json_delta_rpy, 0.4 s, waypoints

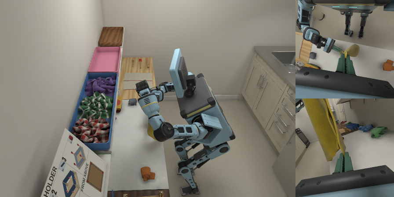R 419 -15 143, 24 93 -26, 97 -25 -2, 3. L 419 79 383, -32 -29 -90, 0 95 -30, 3. Base. Camera 518 1239 1348, -5 -78 -62, -100 5 2

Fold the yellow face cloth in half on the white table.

{"right": {"position": {"x": -0.1, "y": -0.2, "z": 0.0}, "grip": 0.04}, "left": {"position": {"x": 0.0, "y": -0.2, "z": 0.2}, "grip": 0.04}, "base": {"forward": -0.1, "left": 0.1, "turn_left": 0.0}}
